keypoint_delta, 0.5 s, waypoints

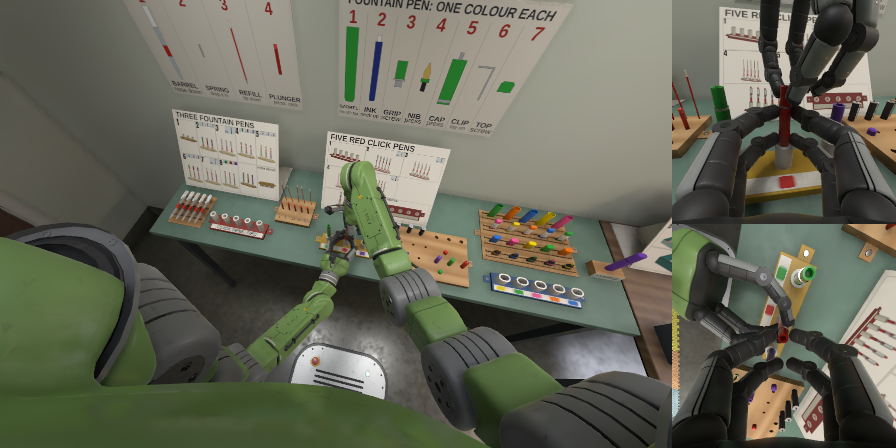R 56 737 430, 0 100 0, -16 0 99, 13, tips 19 -15 146, 18 14 146, -18 10 144, -18 -9 144. L 36 782 422, 36 2 93, 93 0 -36, 9, tips 19 13 146, 18 -12 146, -18 -12 146, -18 13 146. Base. Camera 837, 0 86 52, 100 0 0

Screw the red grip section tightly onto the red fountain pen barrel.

R488500514530500522469500483t500499500i500503500m500507502r500492502 L500500500491501503508501497t500495498i500507497m500510496r500490496 B500500500
